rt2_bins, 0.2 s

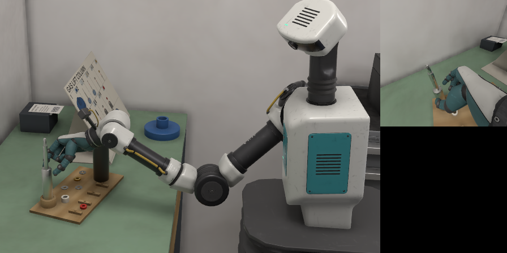R 714 -153 926, 49 51 -71, 72 -69 0, 25, tips 15 20 124, 15 75 125, 6 44 74, -10 40 66, -21 39 60. Base. Camera 282 1217 1692, 3 -91 -41, -100 -6 5

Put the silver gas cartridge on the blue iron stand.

0 133 133 122 128 128 128 218 128 135 126 129 122 127 128 128 126 128 128 126 128 128 126 128 128 128
